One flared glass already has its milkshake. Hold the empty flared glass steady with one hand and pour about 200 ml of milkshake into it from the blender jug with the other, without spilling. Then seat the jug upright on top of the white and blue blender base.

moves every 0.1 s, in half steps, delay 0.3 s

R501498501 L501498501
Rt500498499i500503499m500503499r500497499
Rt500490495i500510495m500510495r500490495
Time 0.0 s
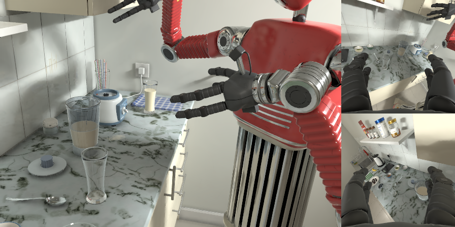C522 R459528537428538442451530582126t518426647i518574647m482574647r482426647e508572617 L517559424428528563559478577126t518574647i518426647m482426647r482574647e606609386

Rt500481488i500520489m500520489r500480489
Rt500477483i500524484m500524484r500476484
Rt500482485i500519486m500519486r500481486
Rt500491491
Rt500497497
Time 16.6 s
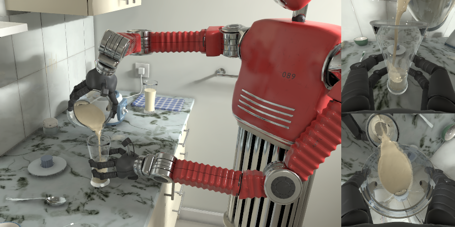C522 R440600497464591520410472465120t518432646i518567646m482561648r482439648e473558566 L448641481412521542543500590048t518532646i518468646m482471646r482529646e581625439

R506488497510502505500e496480490
R506488497510500505500e498488491 Lt500465486i500550476r500452476
R506490497507500505500e499496496
Re499496496
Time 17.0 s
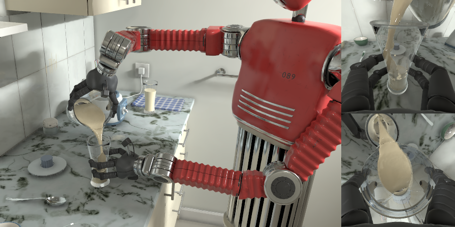C522 R440600497462589524411471464120t518432646i518567646m482561648r482439648e472555565 L448641481412521542543500590048t518532646i518468646m482471646r482529646e581625439

hold
hold
R504490502
hold
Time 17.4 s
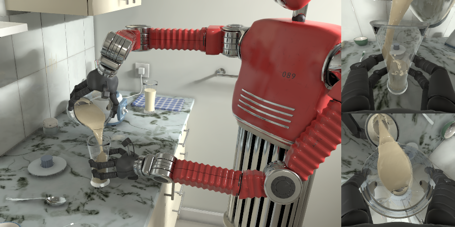C522 R440600497461589525411471464120t518432646i518567646m482561648r482439648e472553563 L448641481412521542543500590048t518532646i518468646m482471646r482529646e580624439

hold
hold
hold
hold
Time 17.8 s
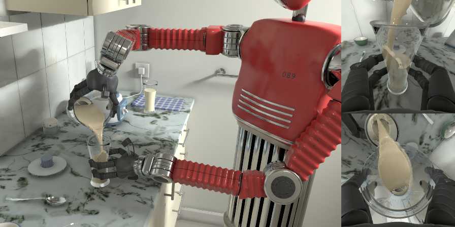C522 R440599497461589525411471464120t518432646i518567646m482561648r482439648e472553563 L448641481412521542543500590048t518532646i518468646m482471646r482529646e581624439

hold
hold
hold
Ri499454504
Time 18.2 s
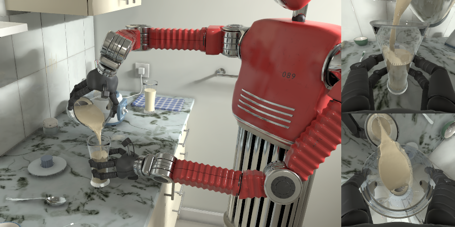C522 R440599497461589525411471464120t518432646i518567646m482561648r482439648e472553563 L448641481412521542543500590048t518532646i518468646m482471646r482529646e581624439

hold
Re499492499
R504490499506500503500i499454504r499566488e499488499
Re499488499
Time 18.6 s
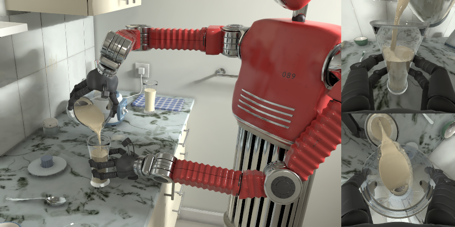C522 R440599497461589525411471464120t518432646i518567646m482561648r482439648e472553563 L448641481412521542543500590048t518532646i518468646m482471646r482529646e581624439

hold
R506492500
hold
hold
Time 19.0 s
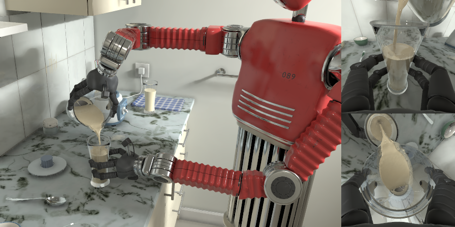C522 R440599497461588526411471464120t518432646i518567645m482561648r482439648e472552563 L448642481412521542543500590048t518532646i518468646m482471646r482529646e581625439

hold
hold
R504492502
R503492503500500500500e501494507
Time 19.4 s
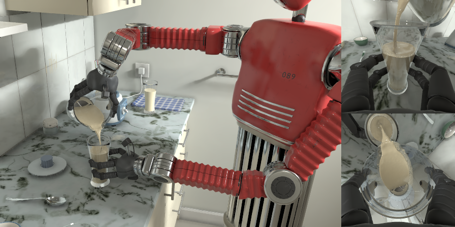C522 R440599497461588526411471464120t518432646i518567645m482561648r482439648e472552563 L448641481412521542543500590048t518532646i518468646m482471646r482529646e581625439

R504494504497500500500e502490514
R503496506496500498500e503490521
R501500507492500497500
R498500510489500494500
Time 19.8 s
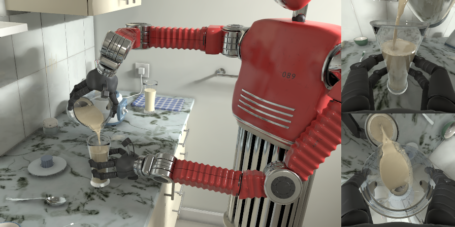C522 R440599497462589524411472465120t518432646i518567645m482561648r482440648e472552564 L448641481412521542543499590048t518532646i518468646m482471646r482529646e581624439

R499498511486500494500
R499496514485500492500
R498492513486500494500
R498490510488500495500
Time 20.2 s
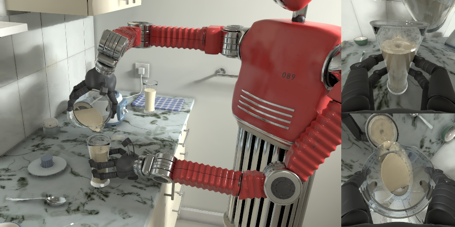C522 R439601498466593516410473467120t518432646i518567645m482561648r482440648e473551569 L448641481412521542543500590048t518532646i518468646m482471646r482529646e581625439

R501490507492500497500
hold
R504490502501500501500
hold
